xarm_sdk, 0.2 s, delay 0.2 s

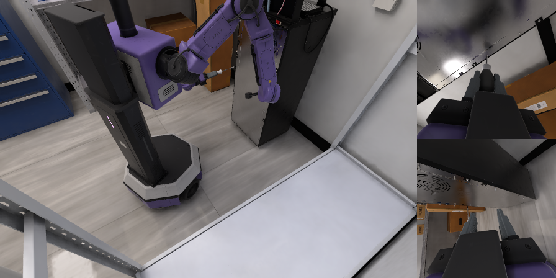R 440 -445 708, 80 32 -50, -21 -64 -74, 47. L 593 1 559, 92 -39 0, 28 66 -70, 29. Base. Camera -403 -727 1312, 51 41 -76, 60 -80 -3
right.set_servo_cartesian([439.9, -444.7, 707.9, -124.3, -26.8, -51.5])
right.set_gripper_position(425)
left.set_servo_cartesian([592.6, 0.7, 559.5, -89.8, 45.6, -112.7])
left.set_gripper_position(265)
base.move(0.0, 0.0, 0.0)

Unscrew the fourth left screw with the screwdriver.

right.set_servo_cartesian([440.3, -444.8, 707.5, -124.4, -26.7, -51.5])
left.set_servo_cartesian([591.3, 0.9, 559.4, -90.2, 68.0, -112.9])
left.set_gripper_position(178)
